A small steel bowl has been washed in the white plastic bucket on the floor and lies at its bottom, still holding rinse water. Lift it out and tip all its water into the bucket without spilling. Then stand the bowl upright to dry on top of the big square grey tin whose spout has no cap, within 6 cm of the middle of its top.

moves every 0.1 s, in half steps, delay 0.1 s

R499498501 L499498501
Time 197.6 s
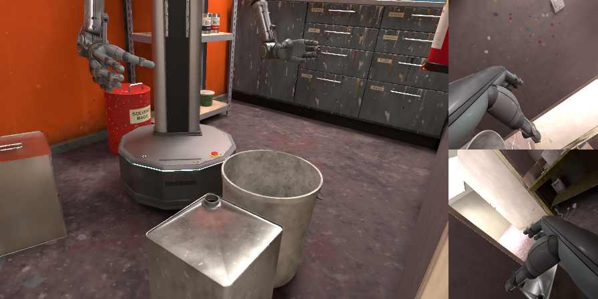C525 R444543452593518468468498405114t518487647i525624648m505625649r485625645l467623622e393470540 L567536555478491403403511521114t518513647i525376648m505376649r485375645l467377622e530475645

L499502496501500501500t500497501i500504501m500504500r500504500l500503501
L499510487503502506500t500493501i500507501m500507500r500507500l500505503
L501524466508502514500t500490501i500509500m500510500r500510500l500507504
L500540445515504522500t500489500i500509500m500510500r500510500
L499556421519504529500t500490500i500510500m500511500r500511500l501506503
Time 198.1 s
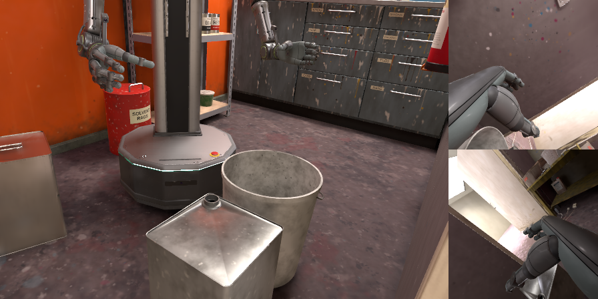C525 R444543452593518468468498405114t518487647i525624648m505625649r485625645l467623622e393469540 L567539550478493403403503522098t518502648i525387649m505386649r485386645l467385626e530476642

L497566409525506535500t500490500i500510500m500511500r500511500l500506502
L496572402527504538500t500490500i500511500m500511500r500511500l500507503
L494574404531504539500t500489500i500510500m500511500r500510500l500509502
L491572406531502539500t500491500i500504500m500505500r500505500l500509501
L488570412533500538500t500498500i500504500m500505500r500505500
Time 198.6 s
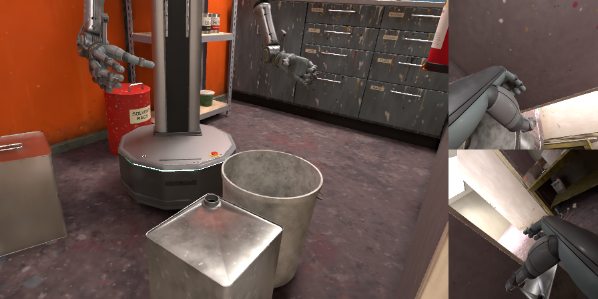C525 R444544452593518468468498405114t518487647i525624648m505625649r485625645l467623622e393469540 L566555529475505403407472523066t518486648i525402649m505402649r485401645l467398630e532479627

L487566416533498535500t500498500i500503500l500504500
L485564420533498535500t500498500m500501500
L484560425534496533500t500487498i500507499m500503499l500502500
L482556429534494533500t500499500i500501500m500501500
L481552436536492532500
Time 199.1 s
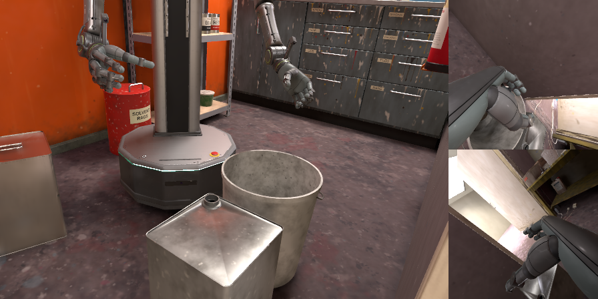C525 R444544452593518468468498405114t518487647i525624648m505625649r485625645l467623622e393469540 L563570512474520406418444511053t518478647i525408649m505406649r485404645l467402630e533480612

L480548441536492529500
L480542444535492528500
L480538447536490526500
L480534453538488525500
L483530459538486522500
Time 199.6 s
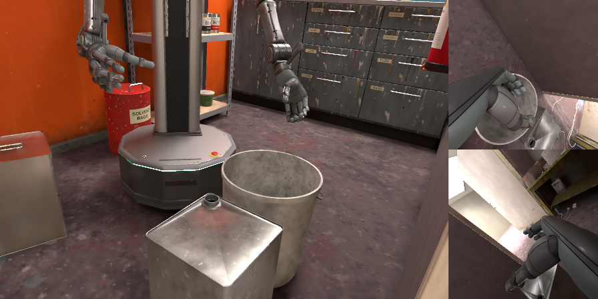C525 R444544452593518468468498405114t518487647i525624648m505625649r485625645l467623622e393469540 L559581500474538411432427489060t518483648i525406649m505406649r485404645l467402630e534479597

L483522464539486521500
L481518468538484519500
L481510471539484518500
L481504474539484515500
L482498478539482512500
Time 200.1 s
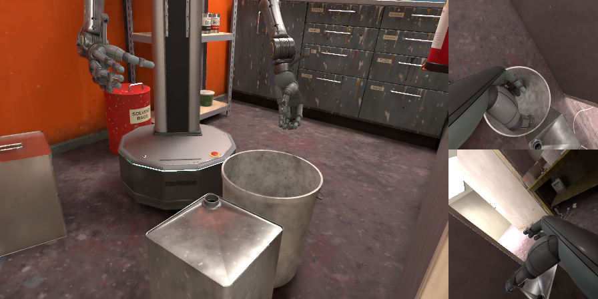C525 R444544452593518468468498405114t518487647i525624648m505625649r485625645l467623622e393469540 L555586494477558422446426461060t518483648i525406649m505406649r485404645l467402630e534475583

L483492483538482511500
L485484487538480508500
L488478490539480507500
L487472495540478504500
L489464497540478501500
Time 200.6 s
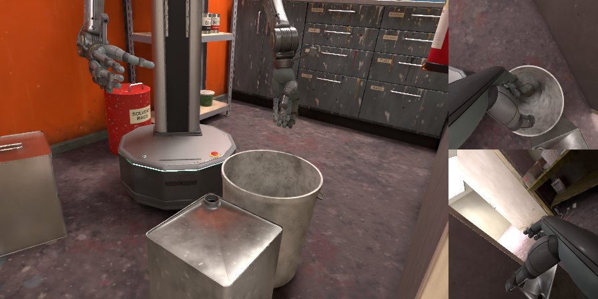C525 R444544452593518468468498405114t518487647i525624648m505625649r485625645l467623622e393469540 L552584491483577439458438433060t518483648i525406649m505406649r485404645l467402630e533471569

L489456500538478500500
L489448500540478498500
L491444503537480495500
L493444504536480494500
L494452506527484494500
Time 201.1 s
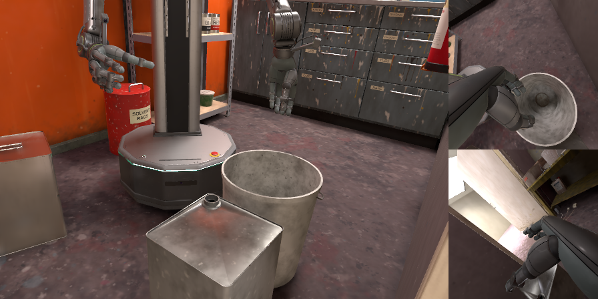C525 R444544452593518468468498405114t518487647i525624648m505625649r485625645l467623622e393469540 L551575492493592461470460413060t518483648i525406649m505406649r485404645l467402630e531465556

L497462503520488495500
L498476504
hold
hold
hold
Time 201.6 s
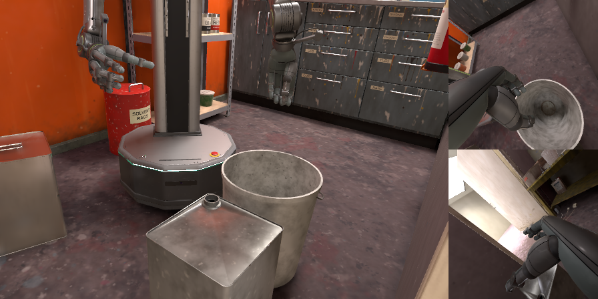C525 R444544452593518468468498405114t518487647i525624648m505625649r485625645l467623622e393469540 L551570493497595469474469409060t518483648i525406649m505406649r485404645l467402630e531462552

L499496501500500500500
hold
L500498503
R498498504e500504500 L500502503e500496489
R498504504e500510500 L500506503e500502489
R498514504e501518499 L500514503e502512490
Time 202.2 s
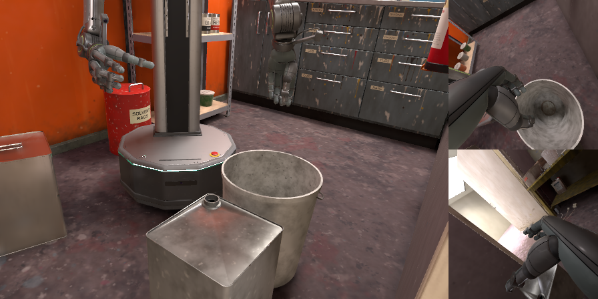C525 R444544452593518468468498405114t518487647i525624648m505625649r485625645l467623622e393470541 L551571493497595469474469409060t518483648i525406649m505406649r485404645l467402630e531462552

R500522503e502524496 L500522503e500522492
R500530503e502534496 L500532503e500530492
R500538503e502542496 L500538503e500538492
R500546503e508536476 L500546503e500542489
R499552501e514530459 L500554503e499540482
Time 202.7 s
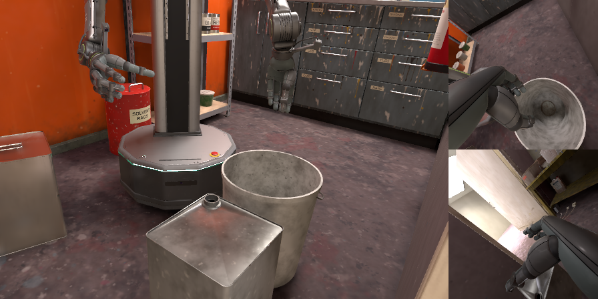C525 R444552452593518468468498405114t518487647i525624648m505625649r485625645l467623622e393477540 L551578493497595469474469409060t518483648i525406649m505406649r485404645l467402630e531470551

R500558500e512534464 L500560503e499536473
R499560501e506546480 L499562501e499538476
R500558503e503554494 L498558504e500544483
R500556503e501556499 L498554504e500548489
R500556503e500556500 L498552504e500548489
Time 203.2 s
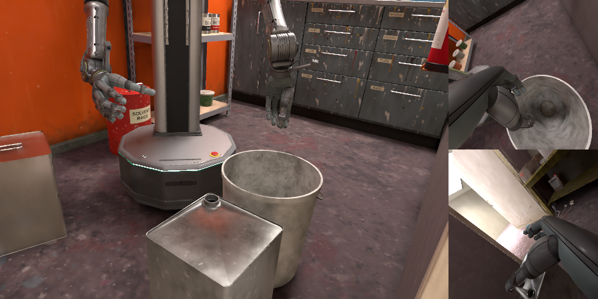C525 R444565452593519468468499405114t518487647i525624648m505625649r485625645l467623622e395487536 L551592493497595469474469408060t518483648i525406649m505406649r485404645l467402630e531480549

R499554501e500556500 L500552503e500550492
R499558501e500556500 L499554501e499548487
R499556501e500556500 L500554503e499550490
R500556503e500556500 L500554503e500550492
R500556503e500556500 L498554504e500550492
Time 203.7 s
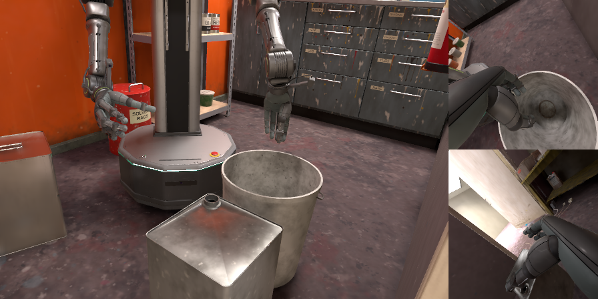C525 R444578452593519468468499405114t518487647i525624648m505625649r485625645l467623622e395500536 L551605493497595469474469408060t518483648i525406649m505406649r485404645l467402630e531492548

R500556503e501556499 L498554504e500550492
R499556501e485580545 L498554504e499550490
R500554500e501556499 L500552503e500554497
R499554501e503550489 L500552503e500554494
R500554500e509542475 L500554503e500552494
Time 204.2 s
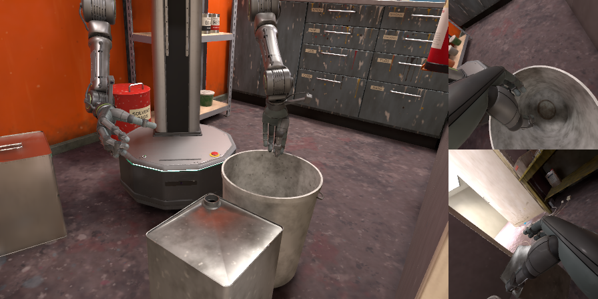C525 R444590452593519468468499405114t518487647i525624648m505625649r485625645l467623622e395513537 L551617493497595469474469408060t518483648i525406649m505406649r485404645l467402630e531505549

R500558500e503552492 L500556503e500548489
R499558501e485580542 L500556503e500548489
R499554501e501556499 L498552504e500554497
R498554504e503550489 L498550504e500554497
R500552500e508542476 L498552504e500554497
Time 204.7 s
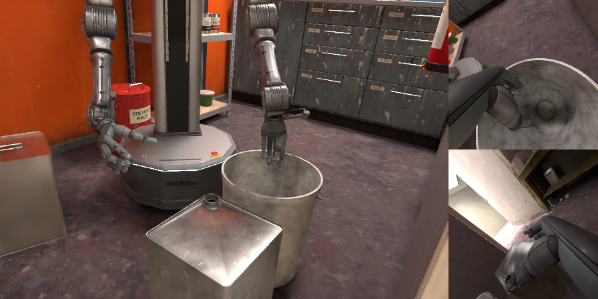C525 R443602452593519468468499405114t518487647i525624648m505625649r485625645l467623622e395525537 L551629493497595469474469408060t518483648i525406649m505406649r485404645l467402630e531518549

R500556500e503552494 L499554501e499552493
R499556501e501556499 L499554501e500552494
R500556500e500556500 L500554503e500548489
R500556503e500556500 L500554503e500550492
R501556501e500556500 L500554503e500550492
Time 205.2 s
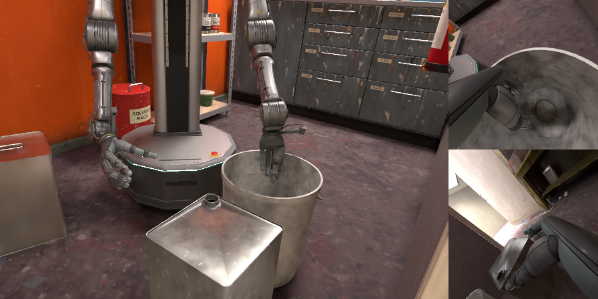C525 R444615452593519468468499405114t518487647i525624648m505625649r485625645l467623622e395537536 L551642493497595469474469408060t518483648i525406649m505406649r485404645l467402630e531530548

R500556503e500556500 L500554503e500550492
R499556501e500556500 L500554503e500552494
R499556501e500556500 L500554503e500550492
R500556500e500556500 L500554503e499552493
R500556500e500556500 L500556503e500550492
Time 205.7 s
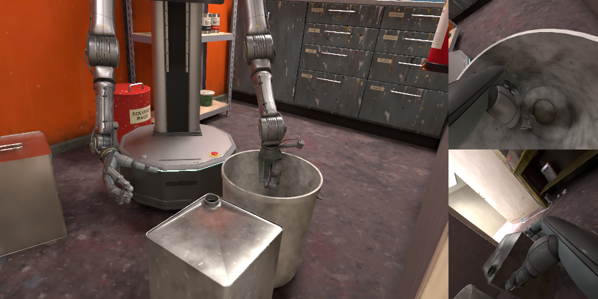C525 R444628452593519468468499405114t518487647i525624648m505625649r485625645l467623622e395550536 L551654493497595469474469408060t518483648i525406649m505406649r485404645l467402630e531542548

R500554500e500556500 L500554503e499554496
R500554503e501556499 L500550503e500556500
R500550503e500556500 L498546504e500562508
R499542501e488574534 L500540503e500564514
R500534500e488566536 L500534503e500552508
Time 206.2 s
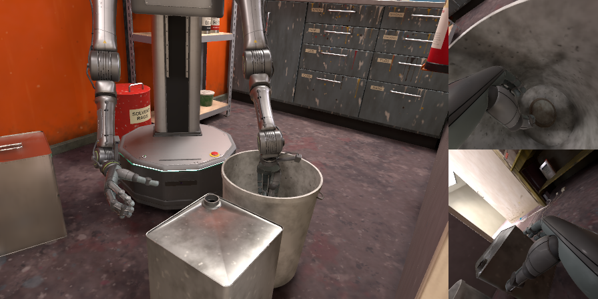C525 R444639452593518468468498405114t518487647i525624648m505625649r485625645l467623622e394563537 L551666493497595469474469408060t518483648i525406649m505406649r485404645l467402630e531556550

R499526501e491548525 L499526501e499536501
R499516501e498524504 L499518501e500518494
Re501510499 L499510501e499508493
Le500500492
L500500503
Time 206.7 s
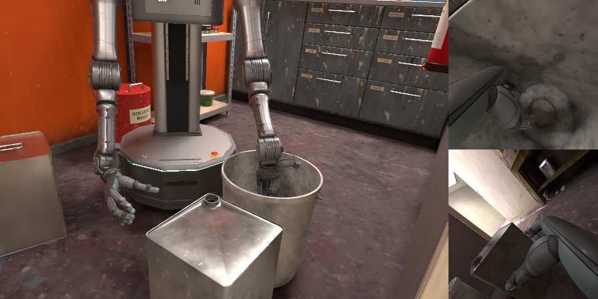C525 R444643452593518468468498405114t518487647i525624648m505625649r485625645l467623622e393570541 L551670493497595469474469409060t518483648i525406649m505406649r485404645l467402630e531562552

hold
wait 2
R500498503e503500494
R500508503e503510494 L499508501e500506492
R500524503e502526496 L499526501e500524492
R501544501e512524466 L500544500e499532484
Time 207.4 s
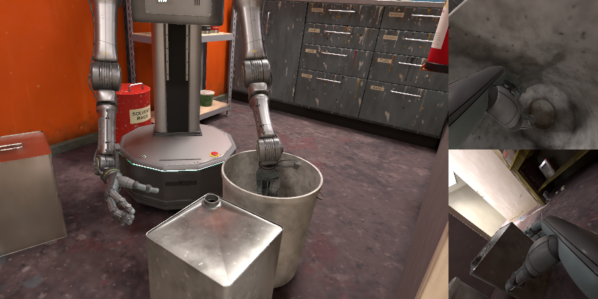C525 R443645452593518468468498405114t518487647i525624648m505625649r485625645l467623622e393571541 L550672493497595469474469409060t518483648i525406649m505406649r485404645l467402630e531563551

R500556500e514530459 L500558503e499538479
R500558500e512538469 L500560500e499542479
R499556501e503550489 L500554503e500550492
R499542501e489572535 L500540500e501560510
R500522500e488554536 Le501542510
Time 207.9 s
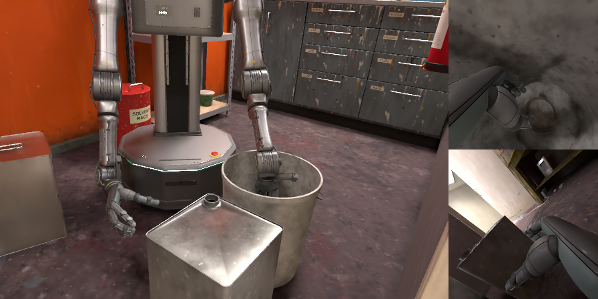C525 R444657452593518468468498405114t518487647i525624648m505625649r485625645l467623622e394581537 L551684493497595469474469408060t518483648i525406649m505406649r485404645l467402630e531574550

hold
R500496503
hold
hold
hold
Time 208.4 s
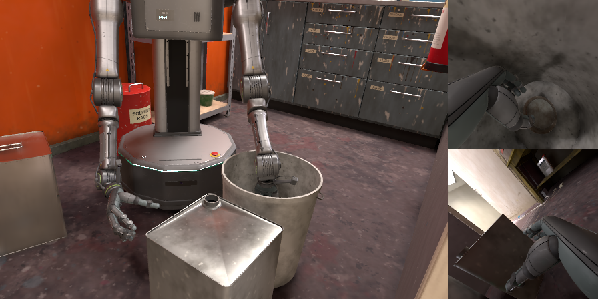C525 R444659452593518468468498405114t518487647i525624648m505625649r485625645l467623622e393585541 L551685493497595469474469409060t518483648i525406649m505406649r485404645l467402630e531577551

L498500504
L497502508
L497504514
L495504518
L492506524
L491508531
L490506539
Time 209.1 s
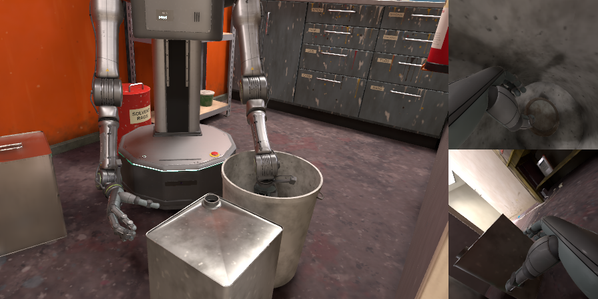C525 R444659452593518468468498405114t518487647i525624648m505625649r485625645l467623622e393585541 L550687496497595469474469409060t518483648i525406649m505406649r485404645l467402630e530580557

L492502544
L493500551
L491496558
L493494568
L492492573r499496500
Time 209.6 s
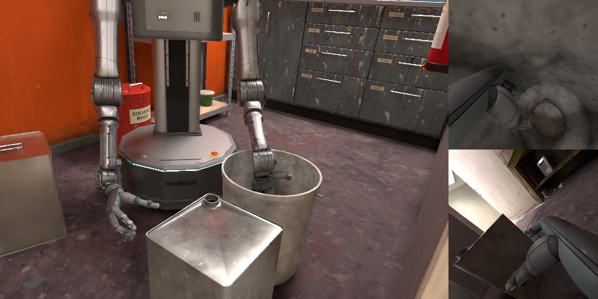C525 R444659452593518468468498405114t518487647i525624648m505625649r485625645l467623622e393585541 L548687506497595469474469409060t518483648i525406649m505406649r486407645l467402630e528588571

L492492576
L492492579r499495500
L494492580
L494490580r499495499
L492490579
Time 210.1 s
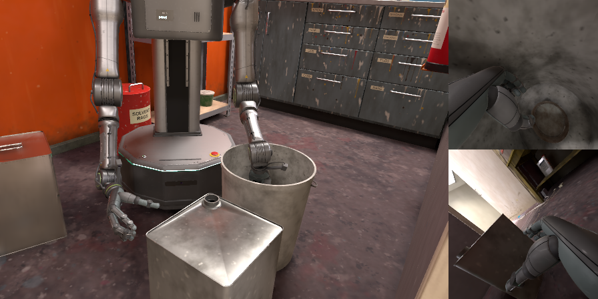C525 R444659452593518468468498405114t518487647i525624648m505625649r485625645l467623622e393585541 L547685521497595469474469409060t518483648i525406649m505406649r485405645l467402630e524594590

L492490579
L494492578
L494492578
L492492573r500498500
L493492568
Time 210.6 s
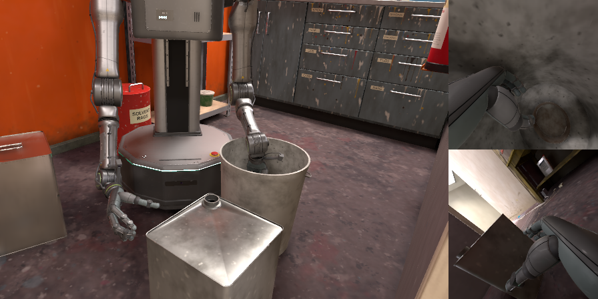C525 R444659452593518468468498405114t518487647i525624648m505625649r485625645l467623622e393585541 L545683536497595469474469409060t518483648i525406649m505406649r485404644l467402630e520596607

L493492559
L496494548r500498501
L498496538
L499498525
L500498517
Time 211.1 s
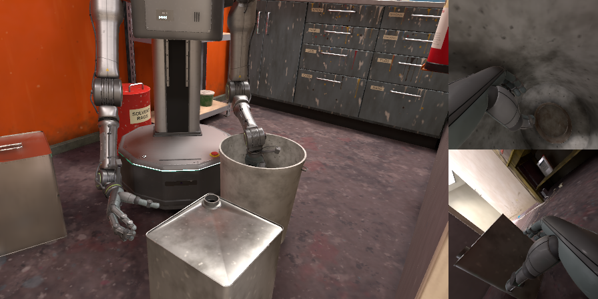C525 R444659452593518468468498405114t518487647i525624648m505625649r485625645l467623622e393585541 L544682547497595469474469409060t518483648i525406649m505406649r486405645l467402630e518596616

Lr499497499
hold
hold
hold
hold
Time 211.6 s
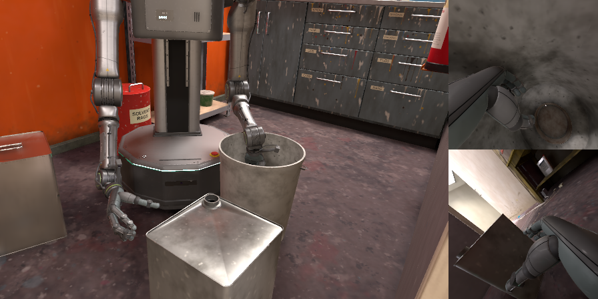C525 R444659452593518468468498405114t518487647i525624648m505625649r485625645l467623622e393585541 L544682548497595469474469409060t518483648i525406649m505406649r485403645l467402630e517596617

hold
Lr500501500
Lr500501500
Lr500502500
L500500497t500497500i500503500m500503500r500503500l500503500
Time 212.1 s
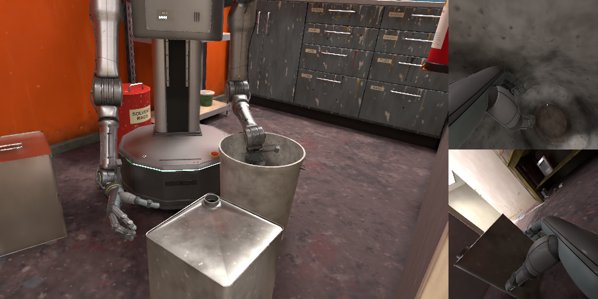C525 R444659452593518468468498405114t518487647i525624648m505625649r485625645l467623622e393585541 L544682548497595469474469409060t518483648i525406649m505406649r485403645l467402630e517596617

L504504493501502499500t500495500i500505500m500505500r500505500l500505500
L509512483504502499500t500495500i500505500m500505500r500505500l500505500
L516522474507504499500t500495500i500505500m500505500r500505500l500505500
L521534464509506497500t500498500i500502500m500501500r500505500
L522546457510510496500t500489498i500506499m500503499
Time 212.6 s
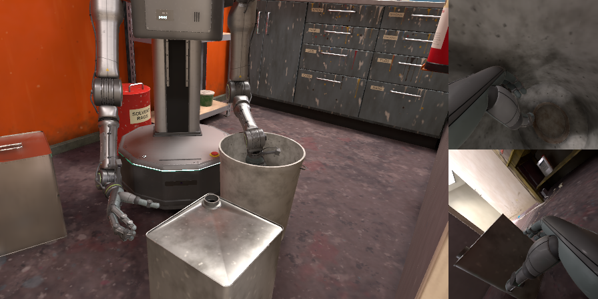C525 R444659452593518468468498405114t518487647i525624648m505625649r485625645l467623622e393585541 L546685545497596471472472408048t518477648i525412649m505412649r485410645l467409630e520596610

L520556457510512496500t500498500i500501500m500501500
L512564464510512496500t500495499i500503499m500502500
L506568475509510497500t500504500i500498500m500500501
L502568487509510497500t500503500
L500564500506508497500
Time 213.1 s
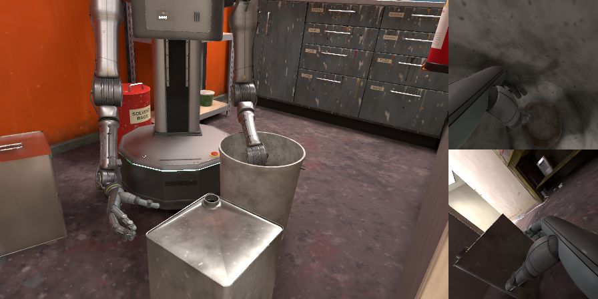C525 R444659452593518468468498405114t518487647i525624648m505625649r485625645l467623622e393585541 L549698538497598479464479409042t518473647i525415649m505414649r485413645l467410630e524594591

L500558511506508497500
L498550518504508499500
L498538521
L497530520503504500500
L498520513501504499500
